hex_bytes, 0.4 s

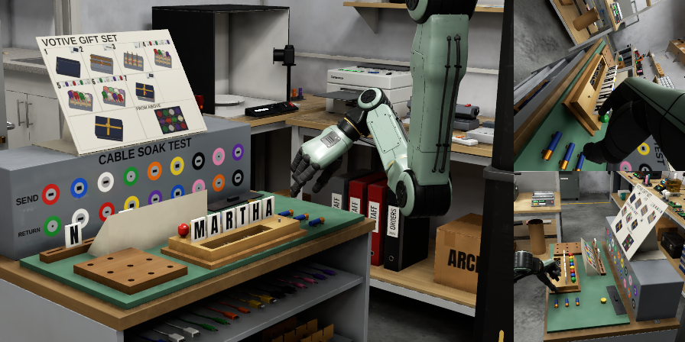R 125 512 1932, -38 87 33, -71 -4 -70, 39, tips 19 16 149, 19 96 150, 8 52 89, -13 48 79. Base. Camera 627, 0 24 97, 100 -1 0

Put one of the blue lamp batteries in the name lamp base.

9636539A77CA73872AA527FF7DD8017FF81E80180080380D80080E805800800800
